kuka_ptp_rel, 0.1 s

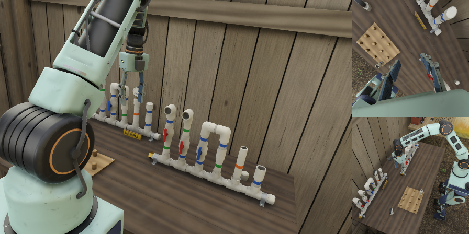R joints 0 35 33 82 -20 67 -32, 550 208 268, 2 1 -100, 93 -37 2, 68. Torso joints 395. Base. Camera -177 -302 564, 85 36 -37, 43 -89 12

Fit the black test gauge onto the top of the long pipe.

PTP_REL {A1 -3.07, A2 0.78, A3 -1.11, A4 -0.46, A5 0.11, A6 -1.09, A7 6.01}
